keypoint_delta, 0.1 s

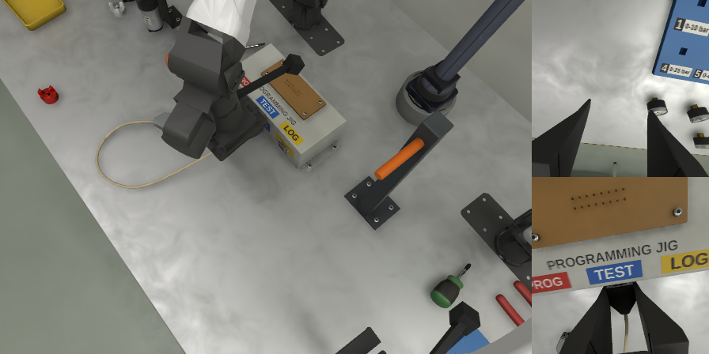R -6 641 352, 12 99 6, 65 -3 -76, 32. L 166 573 -45, 0 100 0, 57 1 -82, 75. Camera 1487, 2 93 36, 100 -3 0

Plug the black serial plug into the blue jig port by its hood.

R500500500508500493494500508 L500500500
